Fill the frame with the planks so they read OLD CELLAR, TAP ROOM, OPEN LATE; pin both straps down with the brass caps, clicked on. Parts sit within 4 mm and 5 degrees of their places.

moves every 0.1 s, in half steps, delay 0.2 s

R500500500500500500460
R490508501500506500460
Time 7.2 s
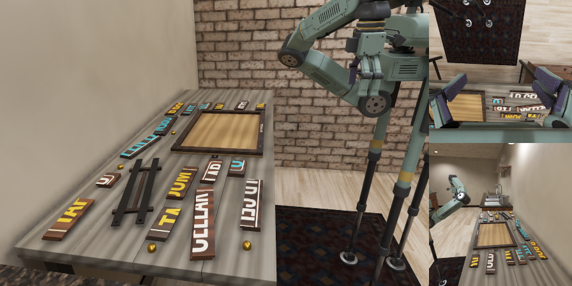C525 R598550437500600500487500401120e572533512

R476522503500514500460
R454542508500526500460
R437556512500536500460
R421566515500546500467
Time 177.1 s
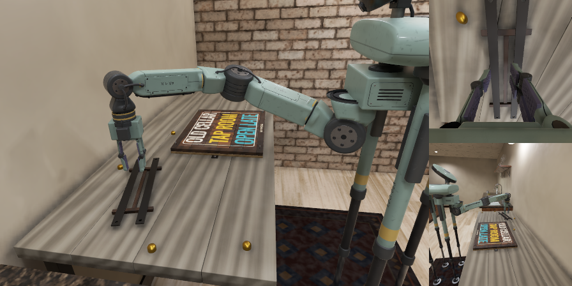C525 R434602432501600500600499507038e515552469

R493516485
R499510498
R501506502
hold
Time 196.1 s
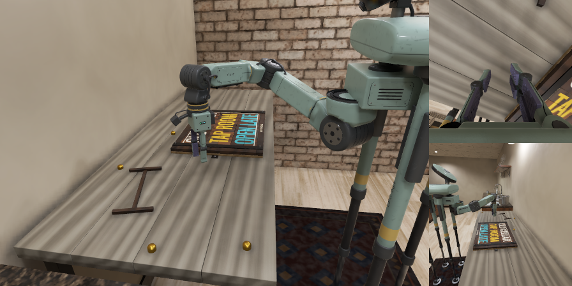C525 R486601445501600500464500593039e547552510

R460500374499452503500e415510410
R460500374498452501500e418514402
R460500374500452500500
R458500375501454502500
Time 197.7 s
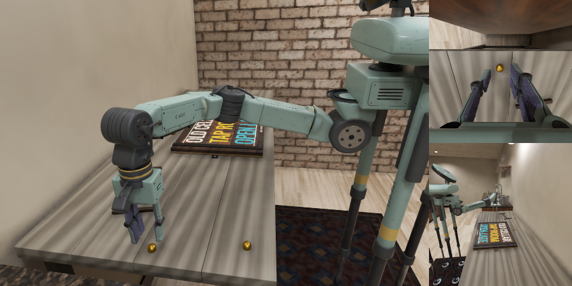C525 R462606367501600500402501518039e508559443

hold
hold
R502524499
R502546499501500502500
R502548499
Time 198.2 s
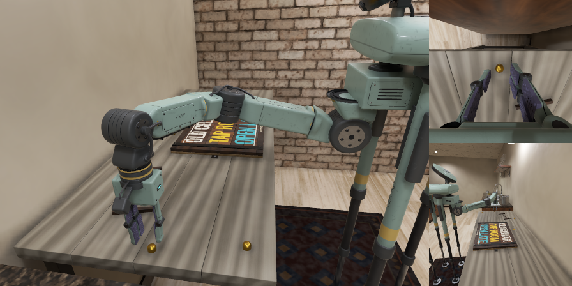C525 R461608367500600499402500518039e508560444

R502528499
R502512499
R500504500
hold
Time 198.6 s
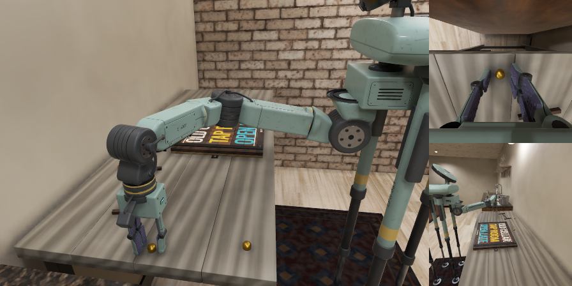C525 R462615367500600500402500518039e507563445

R500500500500500500475
hold
hold
hold
hold
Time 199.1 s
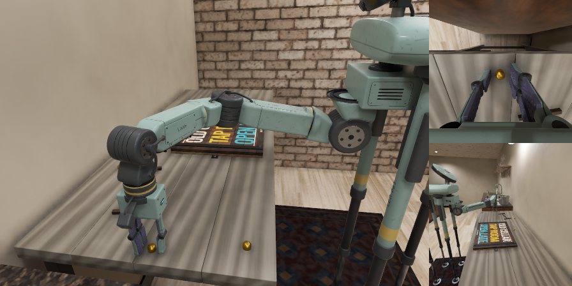C525 R462615367500600500402500518031e507563445

hold
hold
hold
R504476518
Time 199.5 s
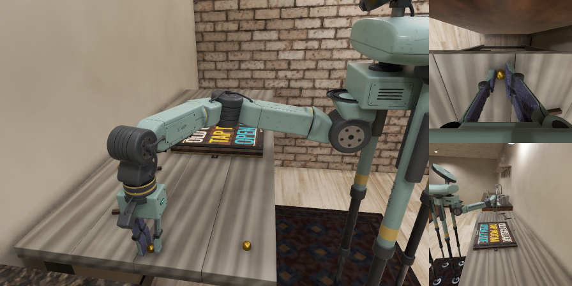C525 R462615367500600500402500518018e507563445

R506454532
R513440527
R521446514
R536458535
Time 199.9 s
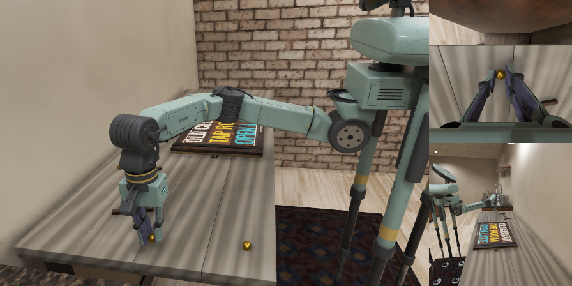C525 R463607371499600499402499518018e508559449

R551472568
R561486594
R571496603
R574502607
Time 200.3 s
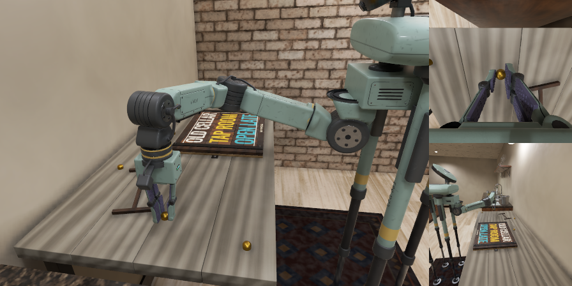C525 R471601380499600500402499518018e510556458

R573502605e549510608
R574500609
R572500607
R574500609
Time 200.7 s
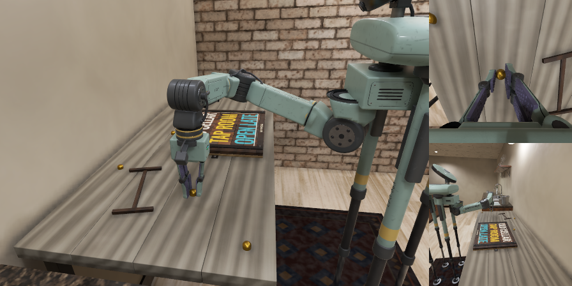C525 R488601405498600499402499518018e523556487

R574502607
R571502605e602488589
R572502607e615486585
R574500607e620504579
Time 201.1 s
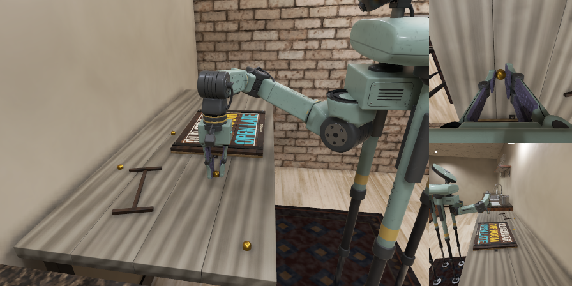C525 R501601424499600499402499518018e535558503

R574500607e633500569
R574500609e643502559
R574500607e651500546
R572502607e658506534
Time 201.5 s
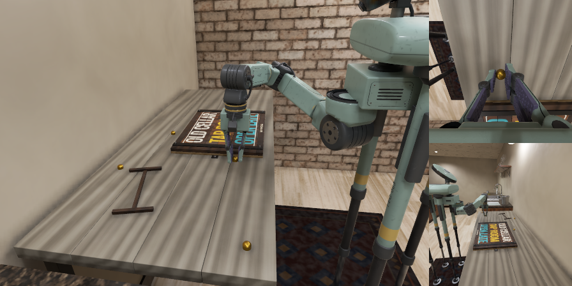C525 R516601446499600500402499518018e561557520

R571502605e663502517
R566504596e648506503
R558506584e632500492
R543512562e600492485
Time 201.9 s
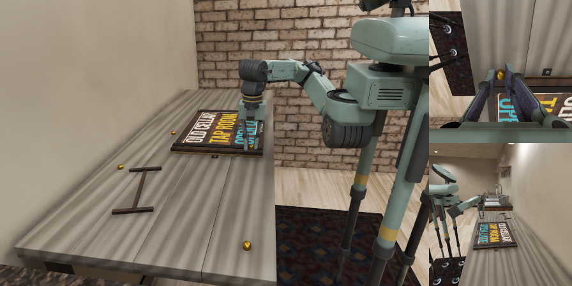C525 R531602467499600500402499518018e593558527

R528516541e565496488
R513514521e530504495
R504510507e510504499
R501508502
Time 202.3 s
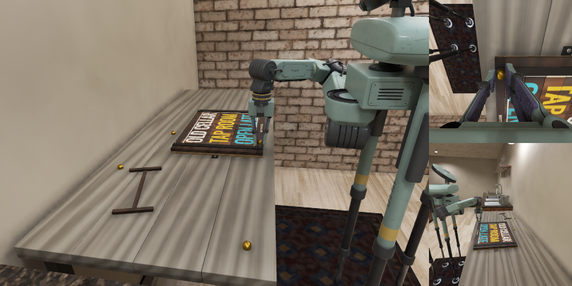C525 R539604479500600500402500518018e615558525

hold
hold
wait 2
R500502500500500500492
R500506500
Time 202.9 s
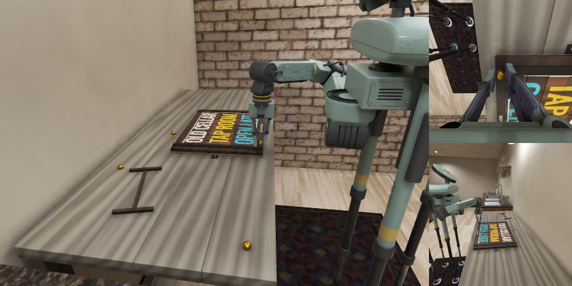C525 R539605479500600500402500518018e616559525

R500510500
R500512500
hold
R500504500
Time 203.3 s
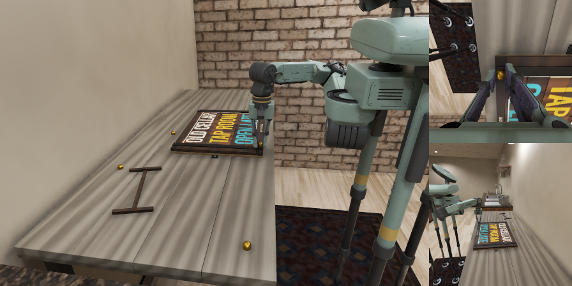C525 R539607479500600500402500518018e616560525

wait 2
R500502500
R500506500
R500512500
R500516500
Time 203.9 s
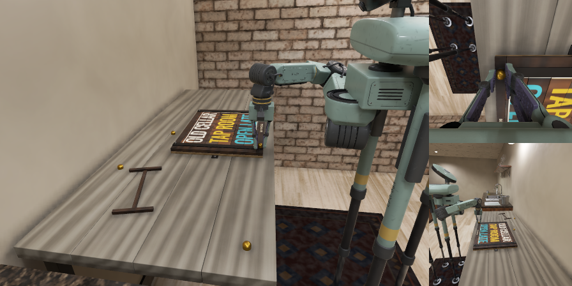C525 R539608479500600500402500518018e616560525

R500516500
hold
R500506500
R500500500
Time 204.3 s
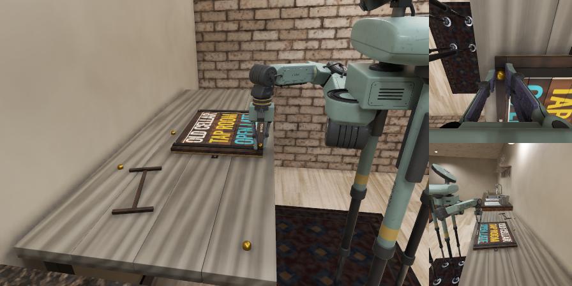C525 R539608480500600500402500518018e616560526

R500496500
R500492500
hold
hold
R500492500500500500522
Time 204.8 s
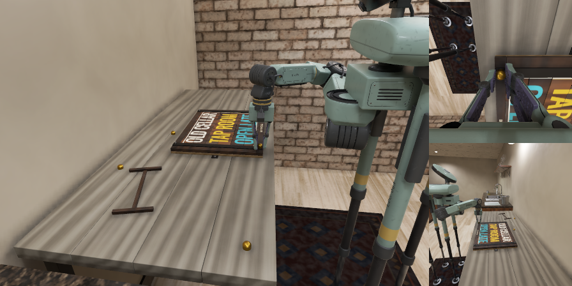C525 R539608480500600500402500518018e616560525

hold
hold
hold
hold
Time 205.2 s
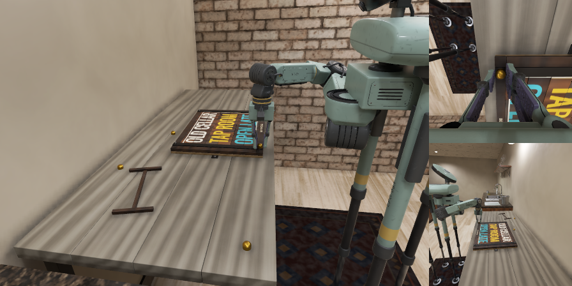C525 R539607480500600500402500518028e616560525

hold
hold
R500490500
R499480496
R493476479
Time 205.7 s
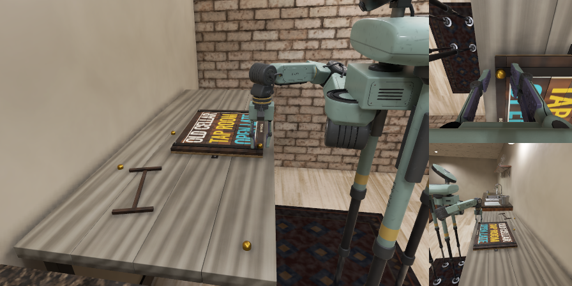C525 R539607480500600500402500518040e616560525

R484476457
R475482428
R468488405
R464494388e379450488
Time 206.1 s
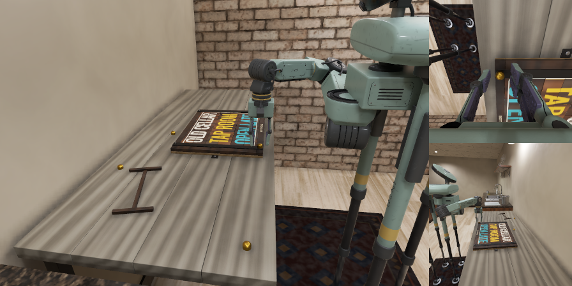C525 R538603475500600500402500518040e612556525

R461498376e350472485
R461500372e331498478
R463500371e327508463
R466500368e334500442
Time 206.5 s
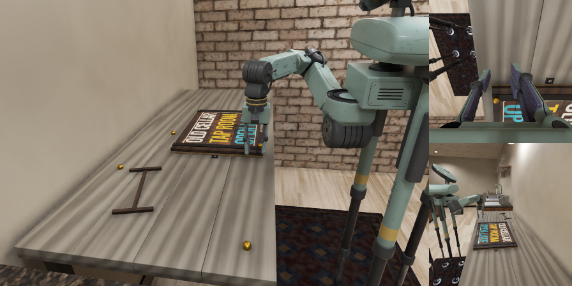C525 R529601450500600501402500518040e578546522

R468502367e342506426
R470500367e350512411
R473500368e363516399
R477500369e385502390
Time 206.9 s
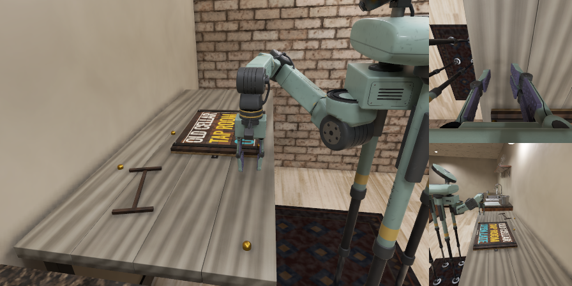C525 R522601423500600501402500518040e544547506

R478500366e395512382
R482500365e410510375
R484504364
R487506380
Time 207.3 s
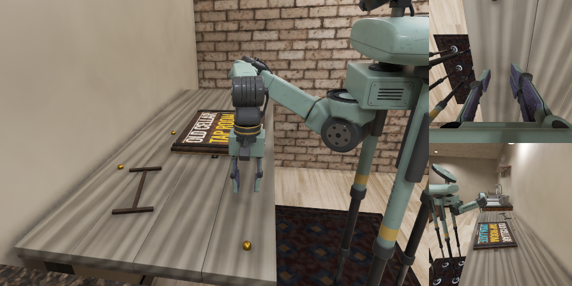C525 R518601395500600500402500518040e522548481

R489510394
R494518422
R496522447
R497522476
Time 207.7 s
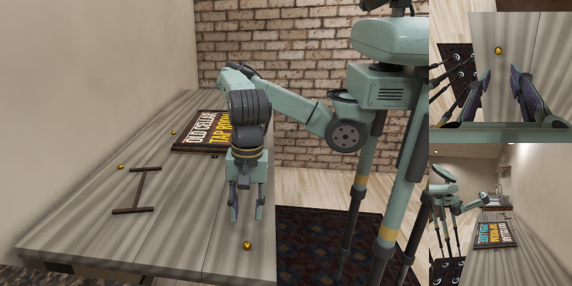C525 R516602372500600501402500518040e514547460

R498518492
hold
R498504501
hold
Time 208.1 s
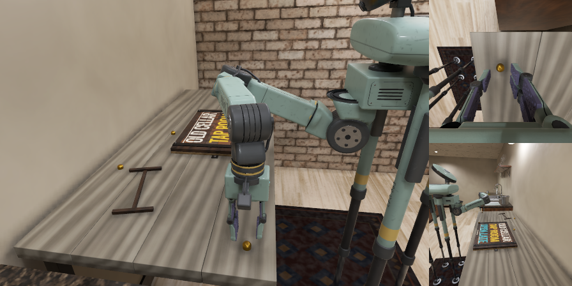C525 R515606367500600500402500518040e513548457

R500502500
hold
hold
R500522500
R502544499
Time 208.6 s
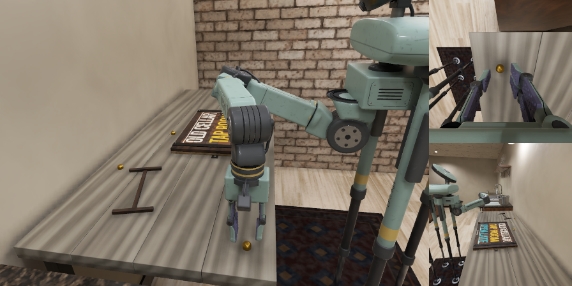C525 R515607367500600500402500518040e513548457

R502546499
R500530500
R500512500
hold
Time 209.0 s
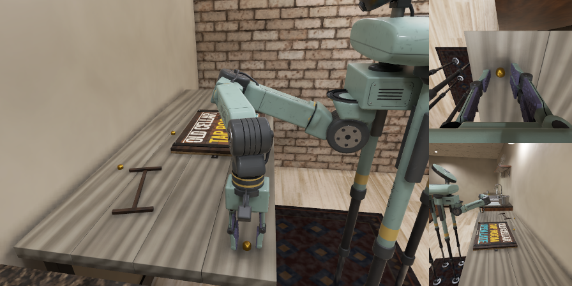C525 R515614367500600500402500518040e512551457

hold
R500500500500498500474
hold
hold
hold
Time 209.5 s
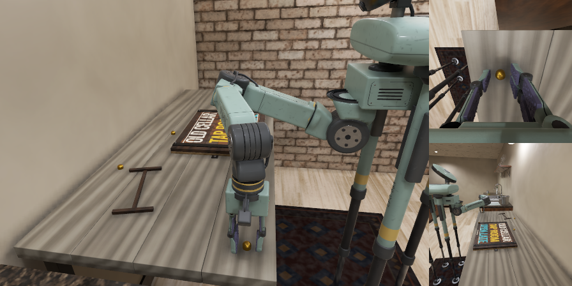C525 R516615367500600500402500518038e512552457

hold
hold
hold
hold
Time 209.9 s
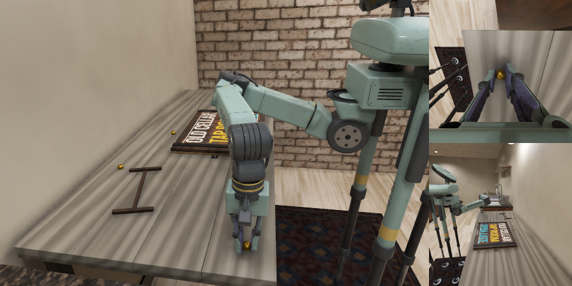C525 R516615367500600500402500517018e512552457

R500476500
R499454504
R503442522
R508446546
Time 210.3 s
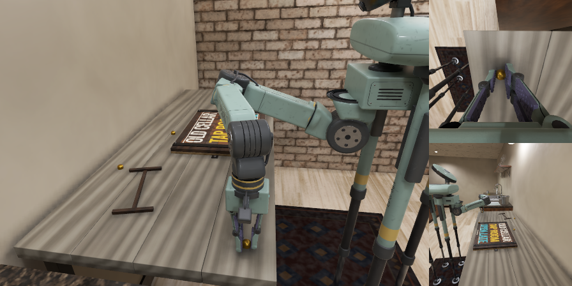C525 R515612367500600500402500517018e512551457

R514458575
R517472600
R522486621e545514616
R525496631
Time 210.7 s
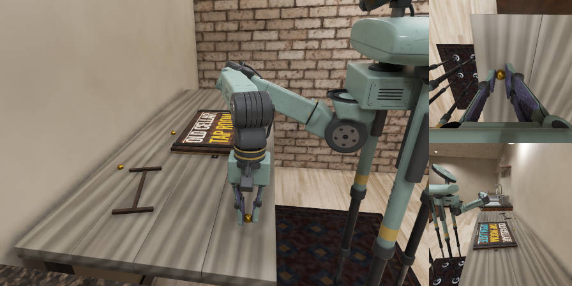C525 R517602378499600499402499517018e516546466

R524502633
R524502633
R525502637
R525502637e616530612
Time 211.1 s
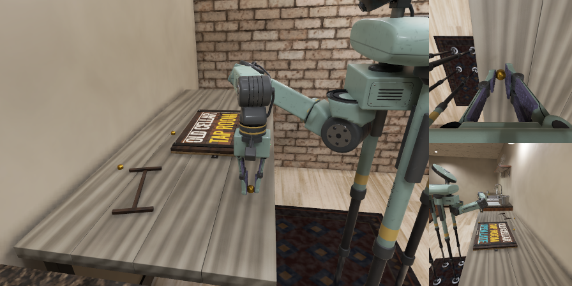C525 R523601408499600499402499518018e532552498

R525502637e636520604
R527500636e658502588
R526500634e665504571
R526500634e672502552
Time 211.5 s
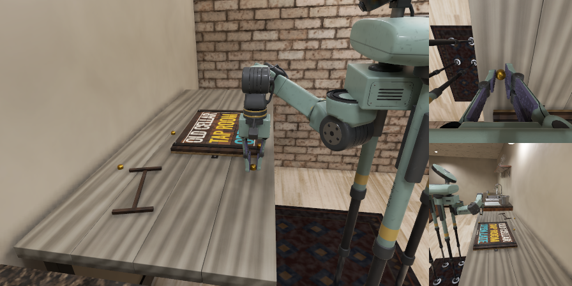C525 R528601436499600499402499518018e560557520

R527502636e678496531
R526502634e673486510
R527500638e660494495
R527500636e640500485
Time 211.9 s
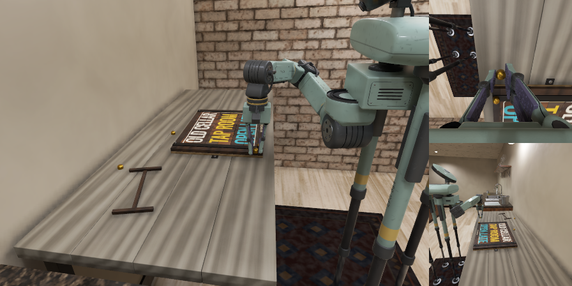C525 R533601460500600499402500517018e587558527

R525500633e622490474
R527500636e602494472
R527500638e584500473
R526502634e563494474
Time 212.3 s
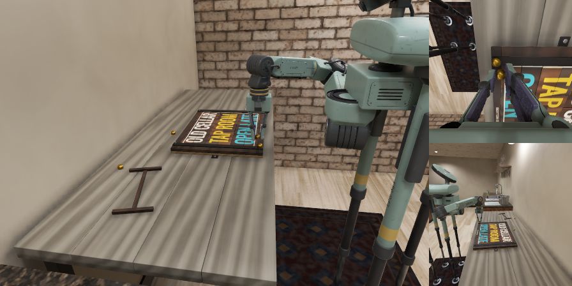C525 R539601492500600499402500517018e622557523

R527502636e548498478
R527500636e533502485
R527500638e524486484
R527500636e513486489
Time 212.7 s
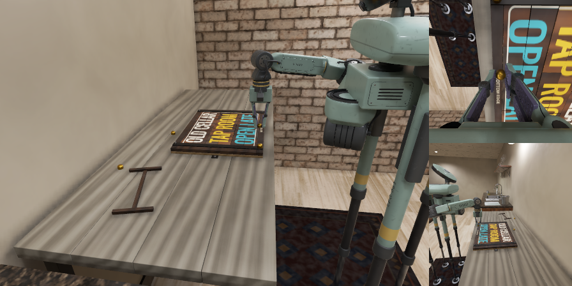C525 R544601516500600499402500517018e632557519

R528500634
R527502636
R527502636
R526502634
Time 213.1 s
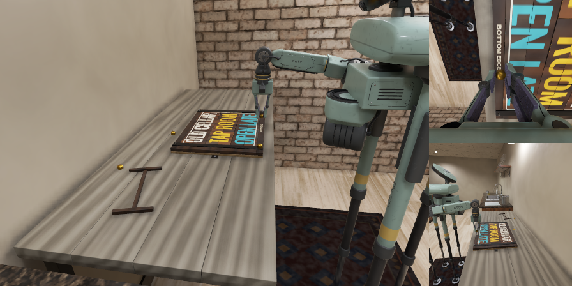C525 R550601543500600499402500518018e635557518

R524506622
R521510605
R515514579
R508516552
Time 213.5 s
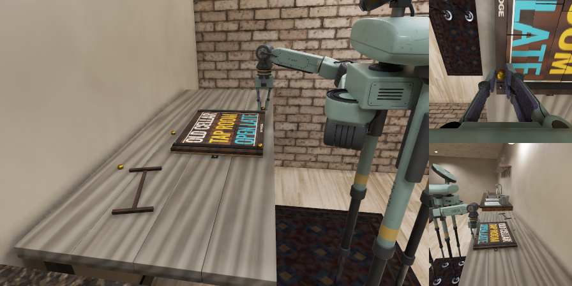C525 R555602570500600499402500518018e630559521

R502516527
R499514509
hold
R500504500
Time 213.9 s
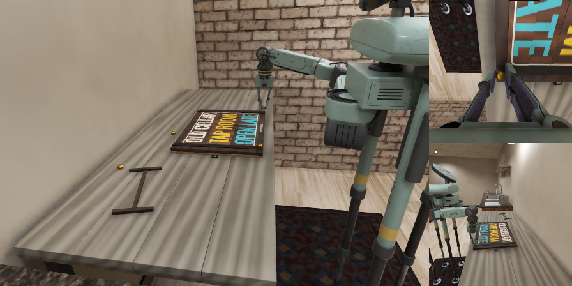C525 R557605579500600500402500517018e626561523

R500502500
hold
hold
hold
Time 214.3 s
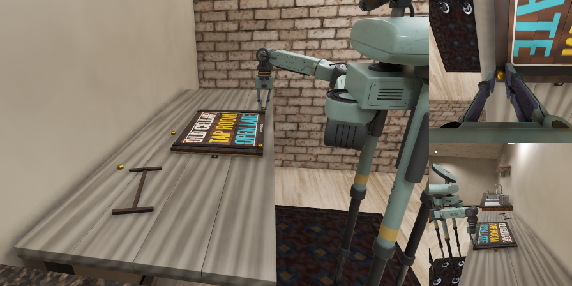C525 R557606579500600500402500517018e626562523

R500502500500502500492
R497504499
R497508499
R500512500
R500510500
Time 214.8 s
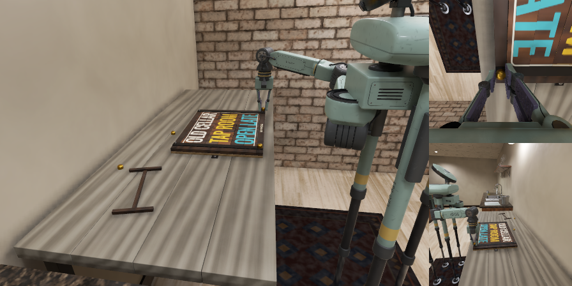C525 R557606579500600500402500518018e626562523

hold
hold
hold
R500502500
R500506500
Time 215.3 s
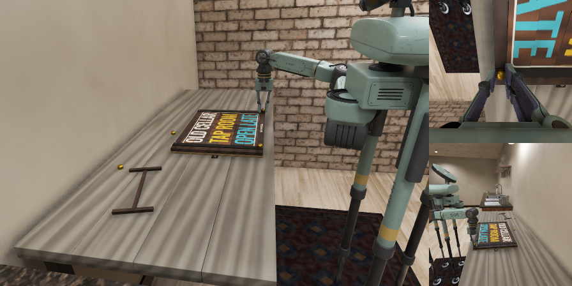C525 R557608579500600500402500518018e626563523

R500512500
R500516500
R500518500
hold
R500510500
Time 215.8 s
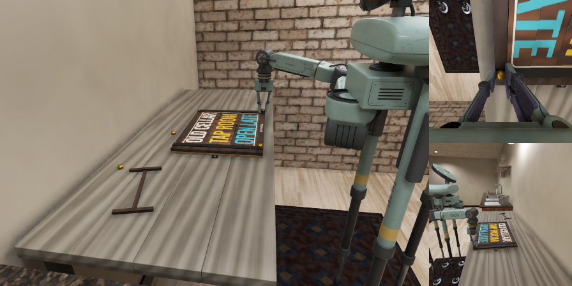C525 R557608579500600501402500518018e626563523

R500504500
R500498500
R500496500
R500494500
hold
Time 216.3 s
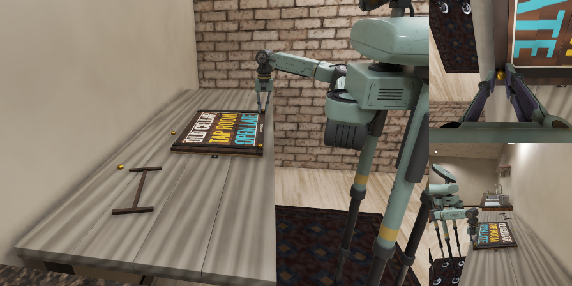C525 R557608579500600500402500518018e626563523

hold
R500494500500500500522
hold
hold
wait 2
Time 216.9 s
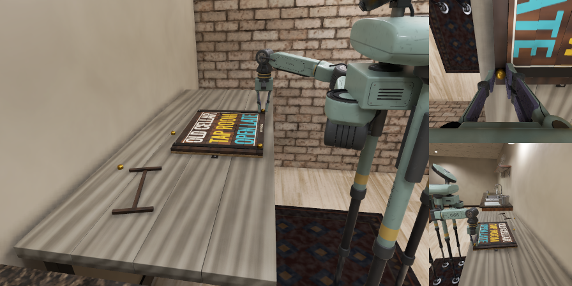C525 R557607579500600500402500518023e626563523

hold
R500486500
R500460500
R500454500
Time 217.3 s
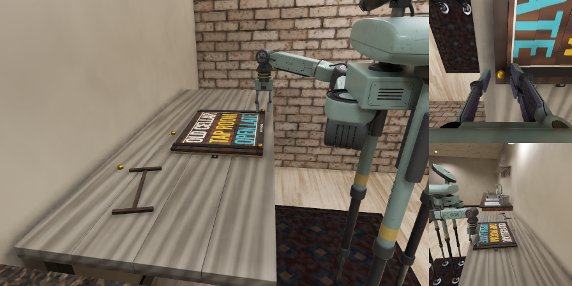C525 R557607579500600500402500518040e626563523

R499472498
hold
hold
hold
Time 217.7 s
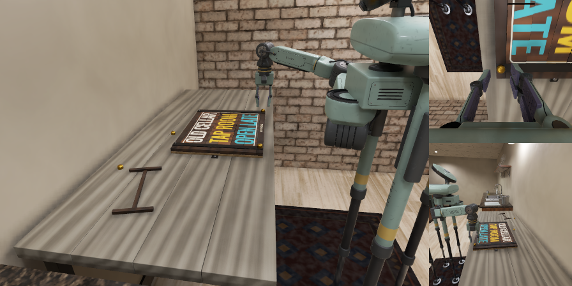C525 R557600579500600500402500518040e625559523

B504498500
B515495500
B531490500
B544486501
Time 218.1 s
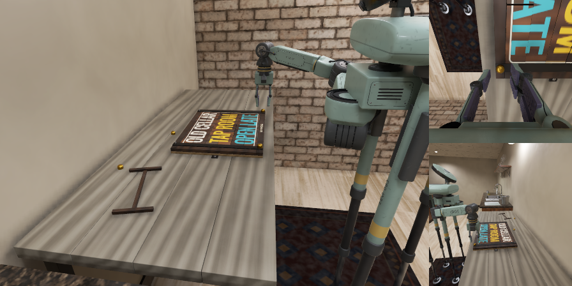C525 R555600580500600500402500518040e623559524

B552483501
B552483501
B545485500
B533490500
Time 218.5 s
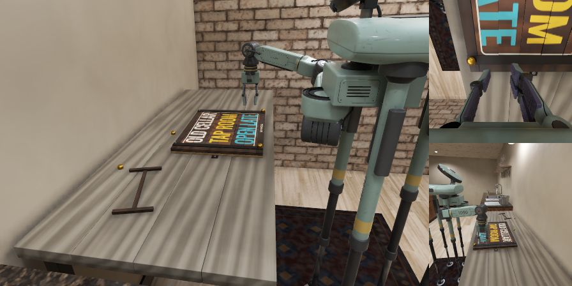C525 R539600588500600500402500518040e610559531

B517495500
hold
hold
hold
